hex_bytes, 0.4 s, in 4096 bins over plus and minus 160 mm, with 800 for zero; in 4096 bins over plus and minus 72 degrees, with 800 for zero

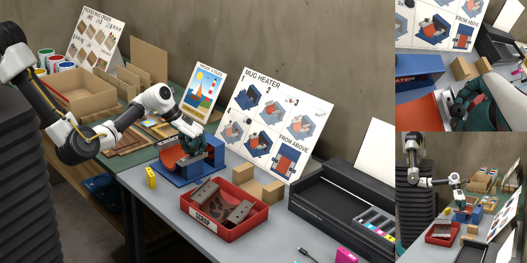R -19 842 1413, -1 100 1, 99 1 -17, 19, tips 15 29 124, 23 64 125, 6 62 125, -10 42 56, -22 42 51. Base. Camera 952, 0 48 88, 100 0 0

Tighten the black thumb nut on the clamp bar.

80C7FC809807807D57F65800800800800800800800800800800800800800800800800800800
